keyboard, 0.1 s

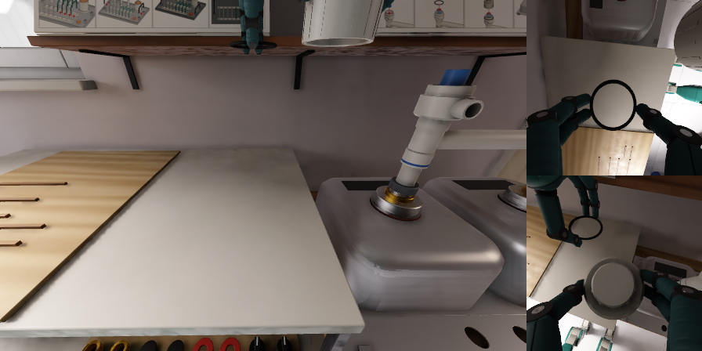R 86 -78 253, -20 81 55, 94 0 35, 69, tips 0 -45 145, 12 41 147, -12 42 147. L -18 -49 356, 0 100 1, 5 1 -100, 62, tips 0 39 146, 12 -40 147, -12 -40 147. Base. Head 0 30. Camera 267, 0 50 87, 100 0 0

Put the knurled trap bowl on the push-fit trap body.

R> x15 L> x2 B 0 -18 0.0
